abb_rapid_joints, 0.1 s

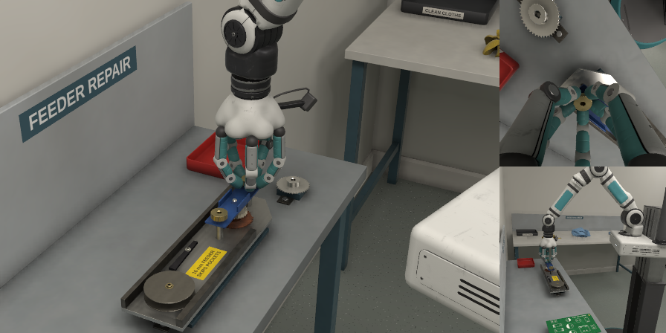R joints -4 36 109 0 36 -98, 567 39 88, 0 0 -100, -21 98 0, 19, tips 0 -18 147, 17 -5 147, 11 14 146, -10 14 147, -17 -5 147. Torso joints 816. Base. Camera -178 808 725, 60 -62 -50, -71 -70 2
MoveAbsJ [-4.3,35.8,108.5,0.1,35.5,-97.9], vmax, fine, tool0;
g_MoveTo 19.3;
Set_thumb [0.0,-17.9,147.0];
Set_index [17.2,-5.3,147.4];
Set_middle [10.6,14.0,146.2];
Set_ring [-10.3,14.1,147.4];
Set_little [-16.6,-5.2,146.8];
Set_torso [815.9];
Set_base [0.0,0.0,0.0];

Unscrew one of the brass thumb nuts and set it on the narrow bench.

MoveAbsJ [-4.3,35.8,108.4,0.1,35.7,-123.3], vmax, fine, tool0;
g_MoveTo 4.4;
Set_thumb [0.0,-8.4,142.4];
Set_index [2.4,-3.2,140.2];
Set_middle [3.4,4.1,140.2];
Set_ring [-1.2,2.7,140.1];
Set_little [-4.2,-0.4,139.6];
Set_base [-0.1,0.0,0.0];
